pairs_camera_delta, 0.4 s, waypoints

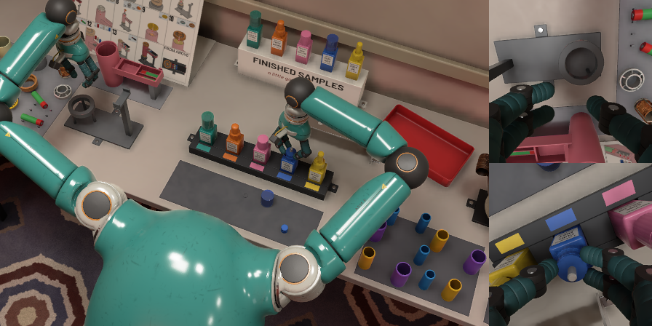R 122 -32 1715, -3 56 83, -72 -59 37, 19, tips 0 -19 145, 12 16 146, -12 18 147. L -434 -228 1741, -1 55 84, -86 -43 27, 28, tips 0 23 146, 12 -22 147, -12 -22 146. Base. Camera 1520, 2 -55 -84

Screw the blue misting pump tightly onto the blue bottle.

R: position x=-1 y=+0 z=+1 rotation rx=-1.4 ry=+29.2 rz=+43.4 grip=-15 thumb thumb_x=+0 thumb_y=+15 thumb_z=-6 index index_x=+0 index_y=-12 index_z=-4 middle middle_x=+0 middle_y=-15 middle_z=-5 | L: position x=+0 y=+0 z=+0 grip=+1 thumb thumb_x=+0 thumb_y=+0 thumb_z=+0 index index_x=+0 index_y=+0 index_z=+0 middle middle_x=+0 middle_y=+0 middle_z=+0 | base forward=+0 left=+0 turn_left=+0.0
